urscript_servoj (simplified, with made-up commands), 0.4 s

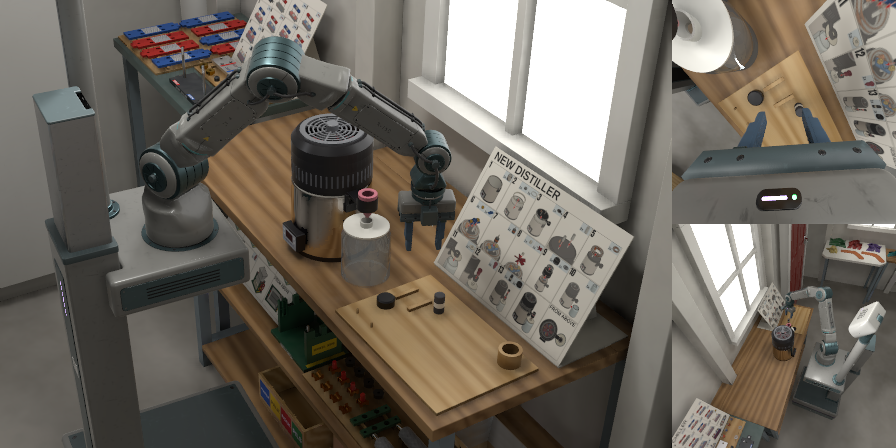R joints 61 39 34 98 -22 52 -88, 488 -305 160, 1 6 -100, 93 -36 -1, 51. Torso joints 525. Base. Camera -460 -1819 1363, 37 75 -55, 90 -44 0
servoj([1.0643, 0.6733, 0.5906, 1.7053, -0.3806, 0.9082, -1.5350])
rq_move(136)
set_torso([0.525])
set_base([0.000, 0.000, 0.0000])

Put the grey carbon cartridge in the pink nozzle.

servoj([0.9808, 0.8421, 0.4705, 1.5696, -0.4819, 0.8477, -1.4679])
set_base([0.000, 0.000, 0.0004])
